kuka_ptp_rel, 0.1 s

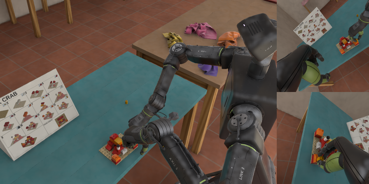R joints 76 21 -111 96 -144 41 -119, 459 32 76, 2 1 -100, 72 69 2, 7, tips 15 35 124, 23 57 126, 5 57 125, -10 42 56, -22 42 51. L joints 51 82 -37 127 85 -69 16, 400 289 335, 0 -1 -100, -88 47 0, 25, tips 14 -19 124, 15 -75 125, 6 -43 74, -10 -40 66, -21 -39 60. Torso joints 478. Base. Camera 257 917 1164, 17 -74 -65, -97 -26 4

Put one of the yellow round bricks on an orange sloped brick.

R: PTP_REL {A1 -0.23, A2 0.10, A3 0.10, A4 -0.23, A5 -0.28, A6 -0.51, A7 -0.01}
R: GRIP(0.0)
L: GRIP(25.0)
